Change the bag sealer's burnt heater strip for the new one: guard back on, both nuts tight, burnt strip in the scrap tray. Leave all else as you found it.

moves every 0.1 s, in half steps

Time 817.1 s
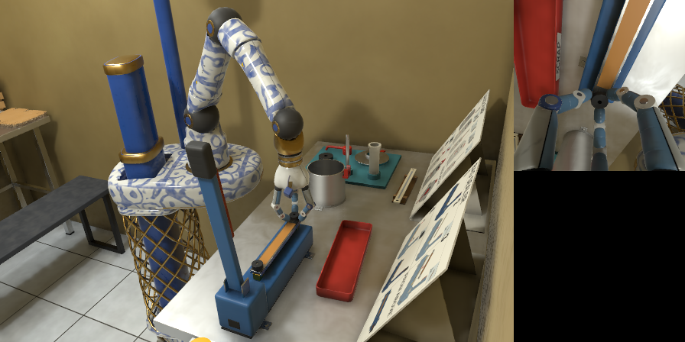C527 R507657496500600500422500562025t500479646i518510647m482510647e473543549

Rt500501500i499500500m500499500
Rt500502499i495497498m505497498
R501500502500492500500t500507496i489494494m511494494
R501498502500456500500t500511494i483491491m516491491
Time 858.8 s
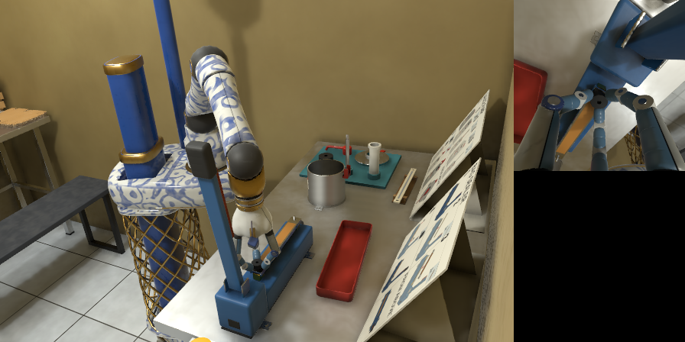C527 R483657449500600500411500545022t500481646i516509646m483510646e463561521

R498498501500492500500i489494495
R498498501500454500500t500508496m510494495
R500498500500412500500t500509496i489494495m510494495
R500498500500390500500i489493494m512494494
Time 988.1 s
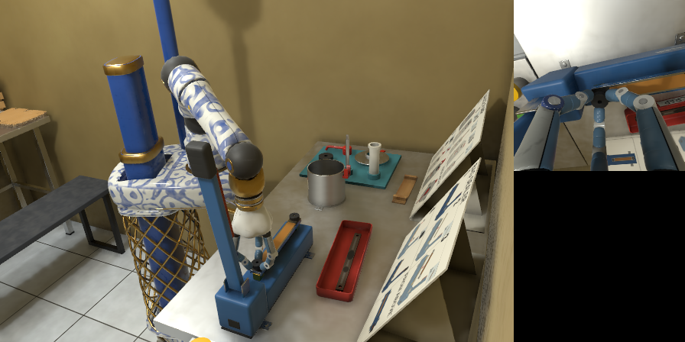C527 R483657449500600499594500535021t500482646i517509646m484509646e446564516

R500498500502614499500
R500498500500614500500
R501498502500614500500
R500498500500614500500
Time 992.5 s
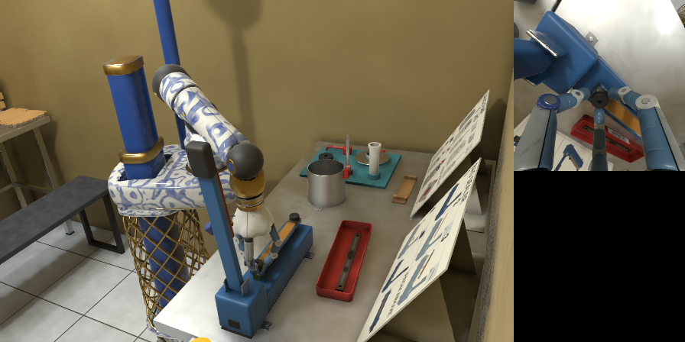C527 R484657449500600500515500599030t500477647i519512647m480511647e440568512

R498500501500458500500t500502499i498499499m501499499
Rt500505498i494496497m506497497
R500500500500498500500t500508496i489493494m511494494
Rt500509496i489493494m512494494
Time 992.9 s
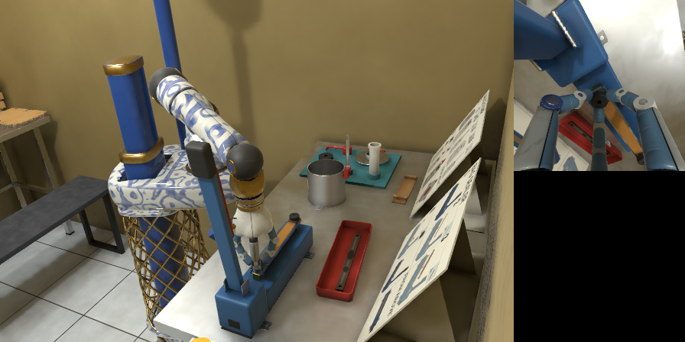C527 R484657449500600500496500600024t500480646i517510646m483509646e438570512

R500498500500508500500i489493494m511494495
R500498500500546500500t500508497
R500498500499588498500i489493494m512494495
R500498500499610498500t500509496i487493493m512493494
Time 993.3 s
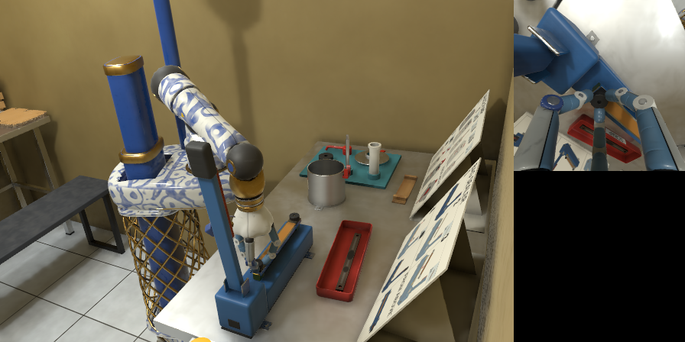C527 R484657449500600500518500598021t500481646i516509646m484509646e440568513

R500498500500614500500t500510495i485493492m513491493
R500498500502614499500t500511495i484492492m514490492
R500498500502614499500e519490508
R500498500500614500500i484493492
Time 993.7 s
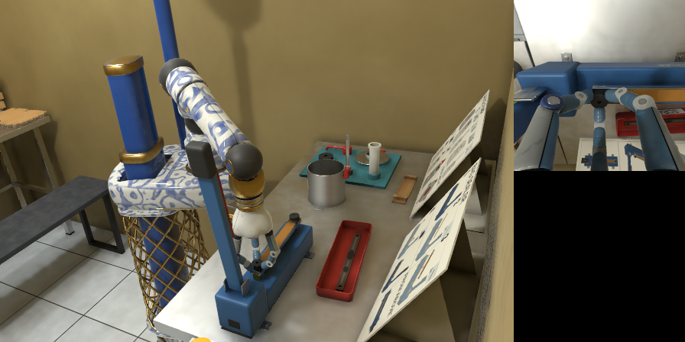C527 R484657449500600500584500554021t500481645i516509646m484509646e445565515

R500498500500616500500
R500498500500614500500
R500498500500614500500
R500498500499614498500
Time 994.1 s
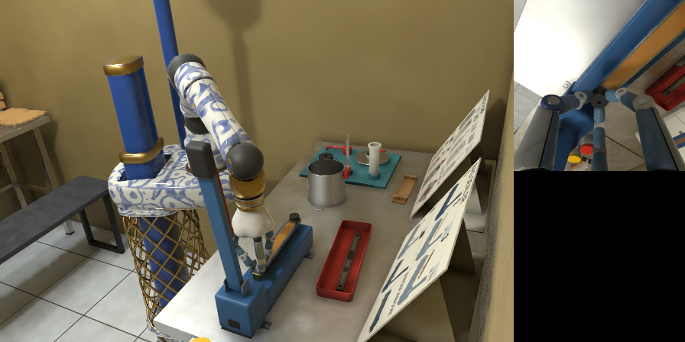C527 R483657449500600500596500474021t500481645i516509646m484509646e450563517

R498498501499614498500
R498498501502614499500e518496506
R500498500502614499500
R500500500499614498500
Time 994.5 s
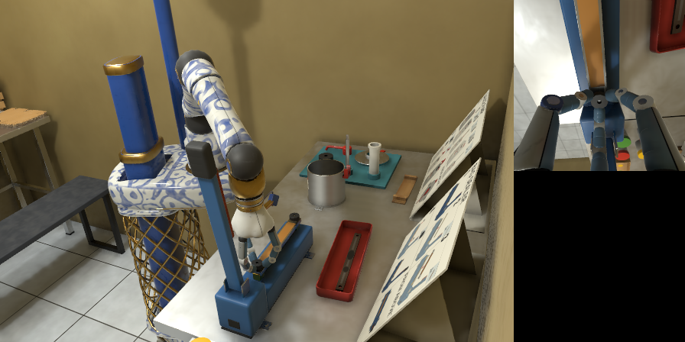C527 R483657449500600500536500407021t500481645i516509646m484509646e455562518

R500498500499614498500
R500498500500616500500
R500500500502614499500
R500500500500614500500
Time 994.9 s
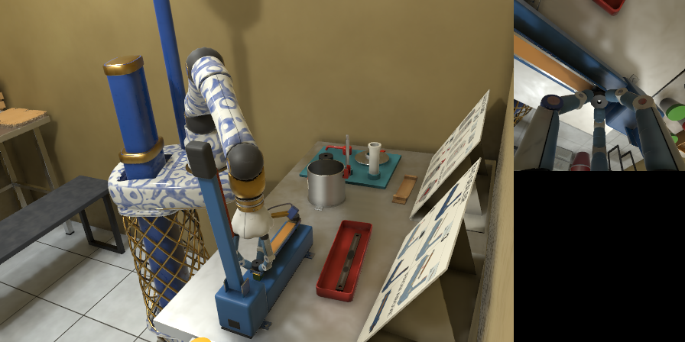C527 R483657449500600500455500411021t500481645i516509646m484509646e461561520

R500500500499614498500
R500500500499614498500i483494491m513490492e519500508
R500498500500614500500
R500500500502614499500
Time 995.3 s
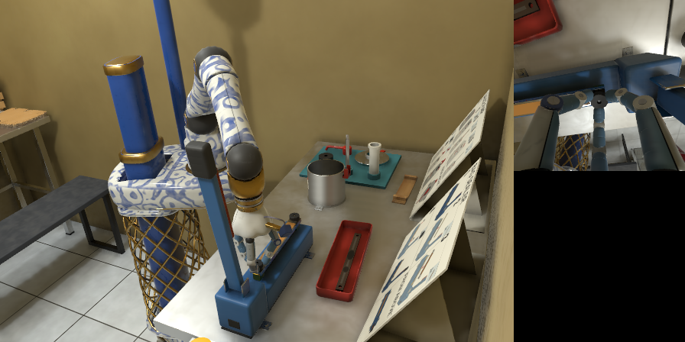C527 R483657449500600500404500473021t500481646i515510646m484509646e466562522

R500500500500610500500t500508497i488495495m510493495
R498500501500596500500t500503499i496498498m504498498
R500500500500566500500t500499500i501500500m500501500
R500500500500494500500t500499500i501500500m499501500
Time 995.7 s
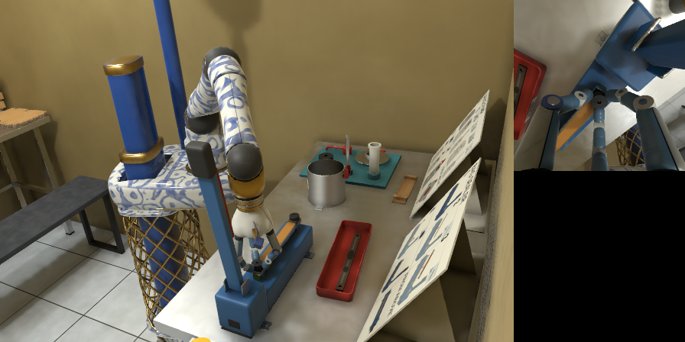C527 R483657449500600500406500535022t500481646i516510646m483509646e471563523

R500500500500426500500t500498500i501501500m499500500
R500500500498392501500t500498500i502501500m498501500
R500498500498386501500t500498500e470494491
R500498500500386500500
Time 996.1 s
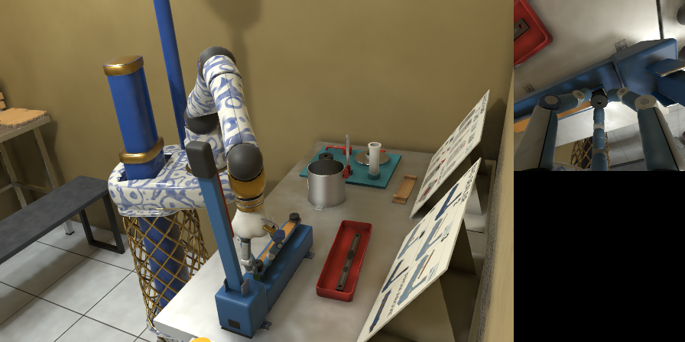C527 R483658449500600500403500475028t500478646i518511646m481510646e466562522

R499498498500386500500t500499500i502501500m498501500
R500500500500386500500t500499500i502501500m498501500
R500500500498386501500t500498500i502501500m498501500
R500500500498386501500
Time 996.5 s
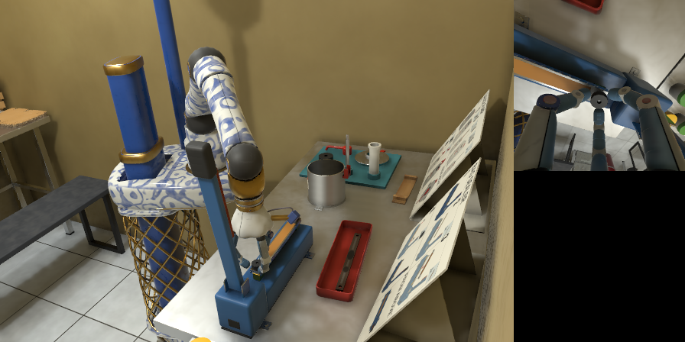C527 R483657449500600500445500417031t500477646i520512646m479511646e461561520

R500500500501386502500m500501500
R498500501501386502500e470504489
R500500500500386500500
R500498500498386501500
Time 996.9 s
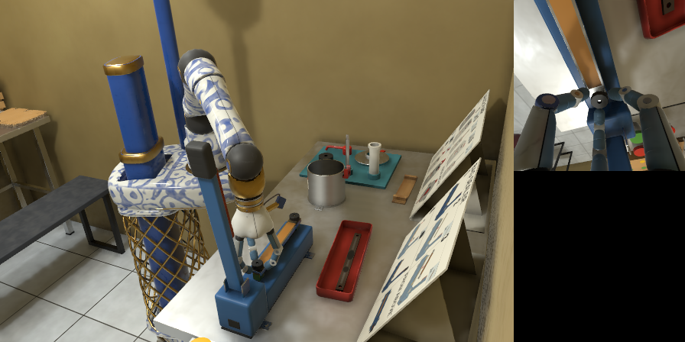C527 R483657449500600500524500403033t500475646i521512646m479512646e455562518

R500498500500386503500
R500500500501386502500
R500500500500386500500i501500500
R501500502500386500500e468508490
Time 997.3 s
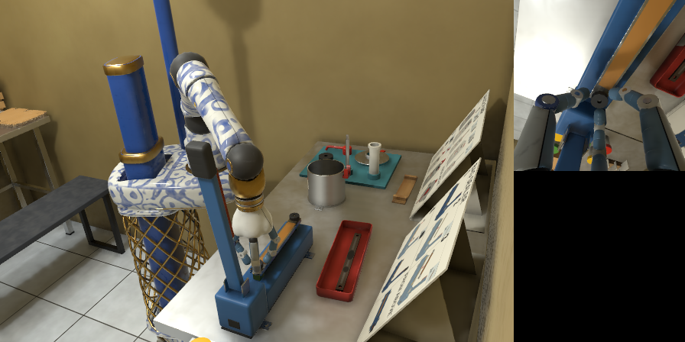C527 R483657449500600500592500462033t500475646i521512646m479512646e451563517

R501500502500386500500
R500500500501386502500
R500500500498384501500
R500500500498386501500
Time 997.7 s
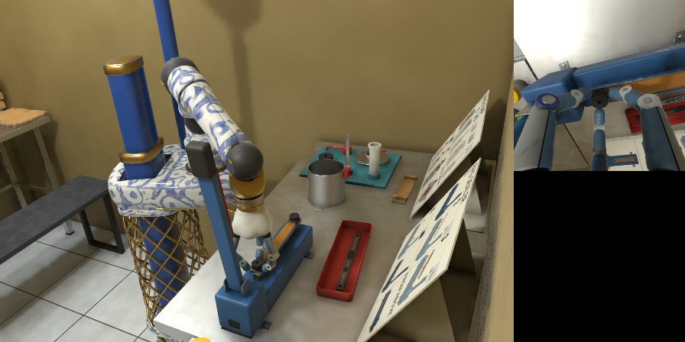C527 R484657449500600500590500543034t500475646i522512646m479512646e445565515

R500498500500386500500
R500500500501386502500e473518489
R500500500500390500500t500502500i498499500m501499500
R500500500500406500500t500504500i496498500m503498500
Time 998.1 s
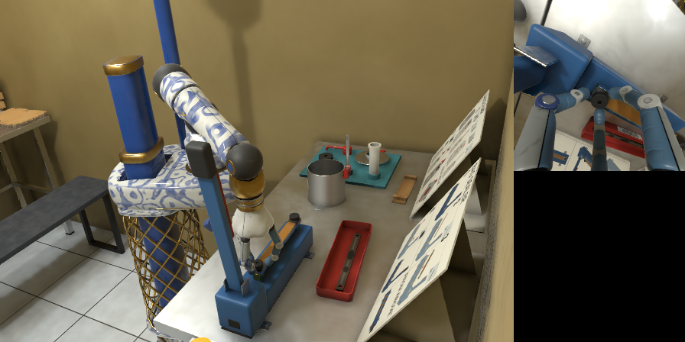C527 R484657449500600500530500595033t500475646i522512646m479512646e440568513

R500500500498428501500
R500500500498460501500t500504500i496498500m503498500
R500500500500486500500t500504500i497498500m503498500
R500500500t500502499i497498499m503498499
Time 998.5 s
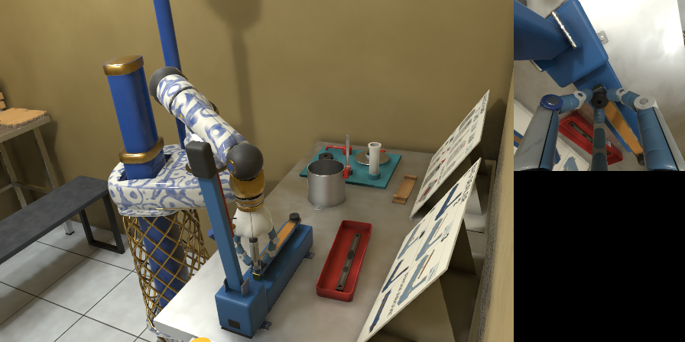C527 R484657449500600500497500600024t500480646i518510646m482510646e438569512

Rt500506497i491495495m509495495
R500500500500508500500t500511495i485491492m515492492
R500500500500546500500t500511495i485491492m515492492
R500498500499588498500i486492493m514492493
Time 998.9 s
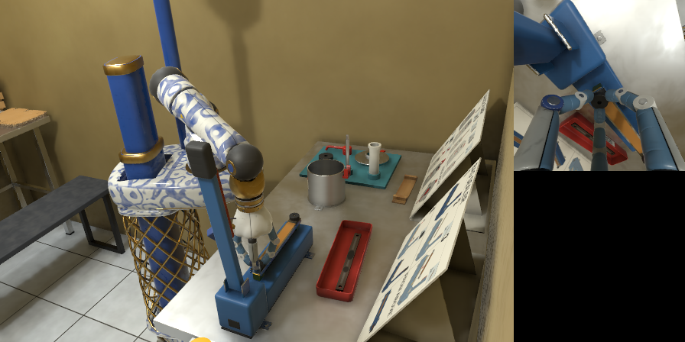C527 R484657449500600500502500600021t500482645i516509645m484510645e439569512

R500498500499610498500e518486509
R500498500502614499500m513491493
R500498500502614499500i485493492
R500498500500614500500
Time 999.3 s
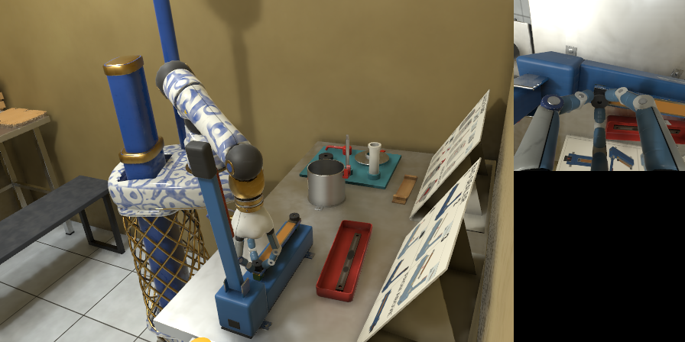C527 R484657449500600500579500562021t500482645i517509646m484510645e443566514

R500498500500614500500
R500498500500614500500
R500498500499614498500
R500498500499616498500e519492508
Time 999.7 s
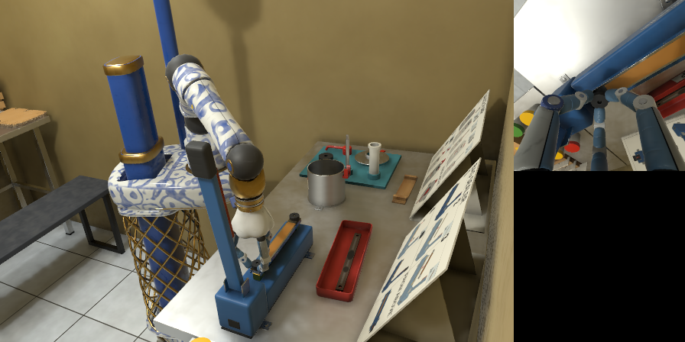C527 R483658449500600499599500484021t500482645i516509645m484509645e449563516

R500498500502616499500
R500498500502614499500
R500498500500612500500
R500498500499614498500
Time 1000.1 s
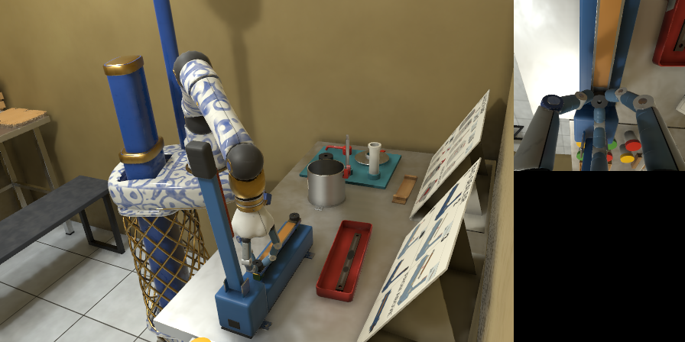C527 R483658449500600500563500422021t500482645i516509645m484509645e454562518

R500498500499614498500
R500498500499614498500
R500500500502614499500
R500500500502614499500
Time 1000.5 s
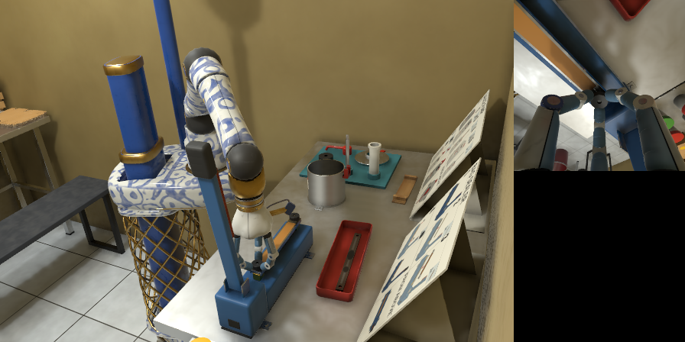C527 R483658449500600500475500403021t500482645i516509645m484509645e460561520

R500500500500614500500e521500506
R500498500500614500500
R499498498499614498500
R500500500499614498500i485494493m512491493
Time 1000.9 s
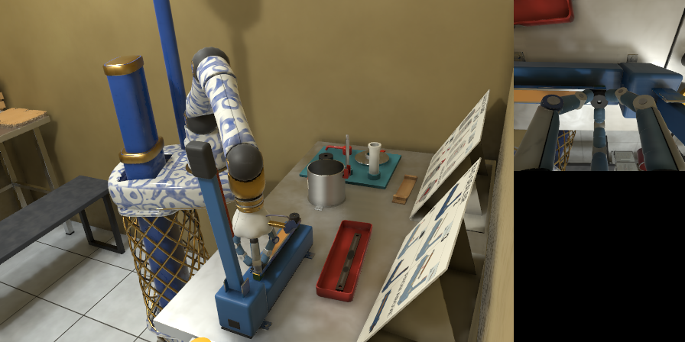C527 R483658449500600501417500444021t500482645i516509645m484509645e465562521

R498500501500614500500
R500500500502612499500t500508497i489495495m510493495
R500500500500596500500t500503499i496498499m503498499
R500500500500564500500t500499500i501500500m500501500
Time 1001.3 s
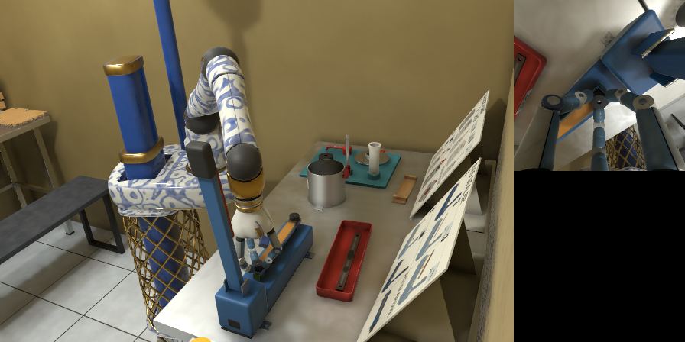C527 R483658449500600500404500529021t500481646i516509646m483509646e470562523

R500500500500494500500t500499500i501500500m499501500
R500500500500428500500t500498500i501501500m499501500
R498500501498394501500t500498500i502501500m498501500e471494493
R500500500498386501500
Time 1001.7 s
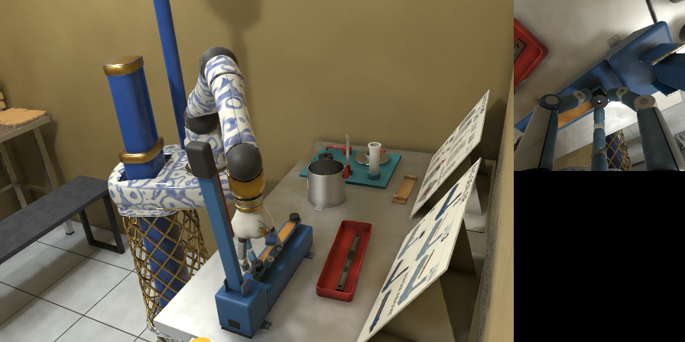C527 R483658449500600500400500495026t500479646i518510646m482510646e468562522

R500498500498384501500i501500499
R500498500501386502500t500498500i502501500m499501500
R500498500501386502500m498501500
R500500500500386500500t500498501i502502501
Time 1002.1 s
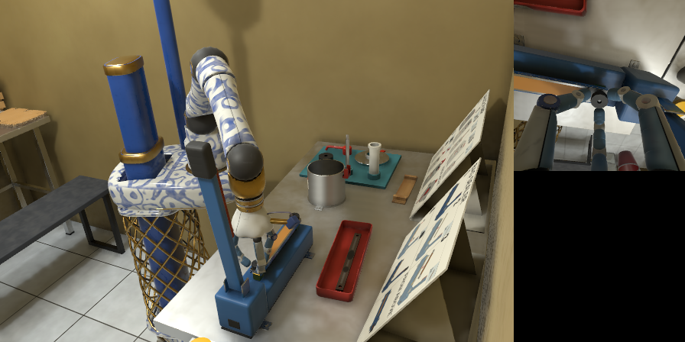C527 R483658449500600500429500430029t500477646i520511646m480511646e463562521

R500500500500386500500
R500500500498386501500m499501501e468500490
R500500500498386501500t500499500
R500498500500386500500
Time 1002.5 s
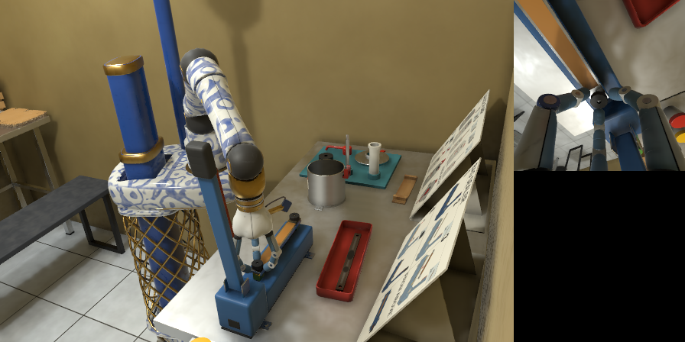C527 R483658449500600499514499401033t500476647i521512646m478512647e456561519

R501500502501386502500
R500500500501386502500
R500500500500386500500
R500500500500386500500i501500500
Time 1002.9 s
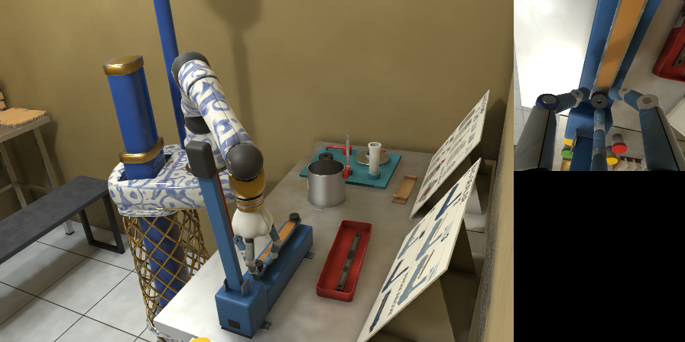C527 R483657449500600500576500435034t500475647i521512646m478513647e452563517

R500500500498386501500e471508490
R500498500498386501500
R500498500500386503500
R501500502501386502500
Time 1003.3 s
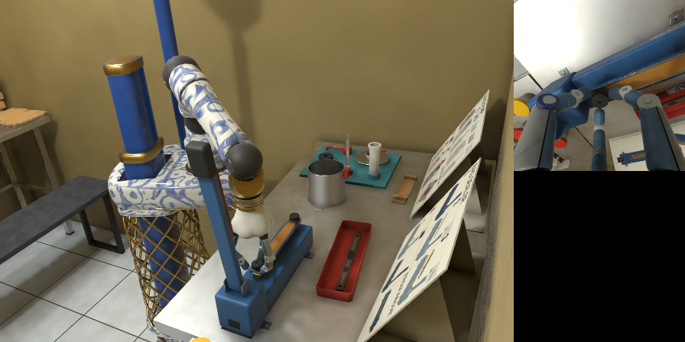C527 R483657449500600499597500523034t500475647i522512646m478513647e446564515

R500502500501388502500
R500500500500388500500e471514490
R501500502500386500500
R500500500500388500500t500503500i498499500m503498500
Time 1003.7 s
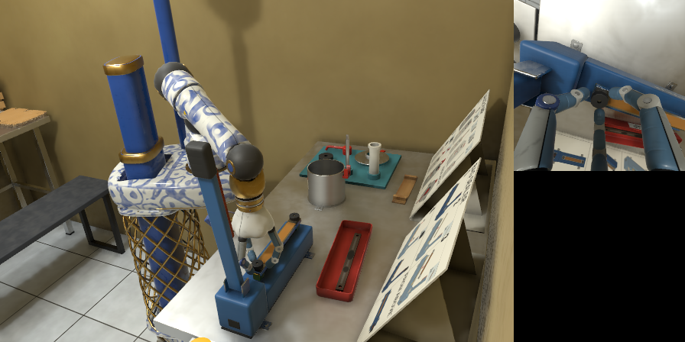C527 R484657449500600500549500587034t500475647i522512646m478513647e441567513

R500500500500406500500t500505500i496498500m505497500
R500498500500428500500t500505500i496498500
R500498500498458501500t500505500i496498500m504498500
Rt500503499i497498499m504498498
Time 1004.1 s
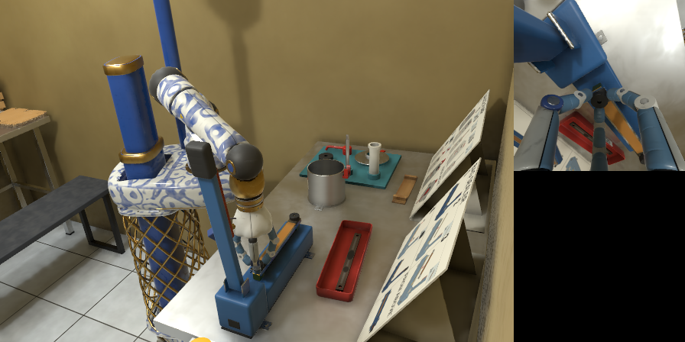C527 R484657449500600500497500600025t500480647i518510647m482510647e438569512

Rt500507497i492495496m510494495
Rt500508495i489494494m512493493
R500500500500508500500t500508496
R500500500502546499500
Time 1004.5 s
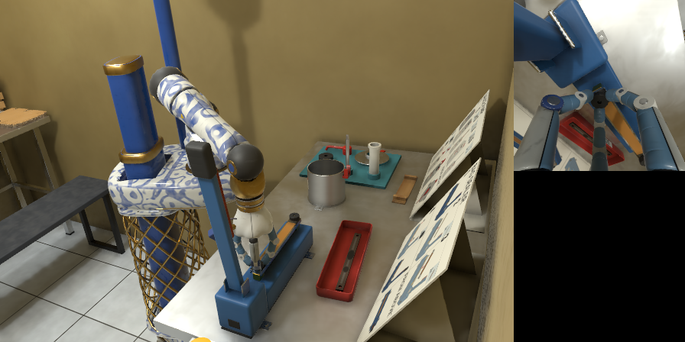C527 R484658449500600500502500600021t500481646i517509646m484509646e438569512

R500498500500588497500e511490507
R500498500499610498500t500508496i489494494m512493494
R498498501500616500500t500510496i487493494m513492493
R500498500500614500500t500511495i485493493m515491492
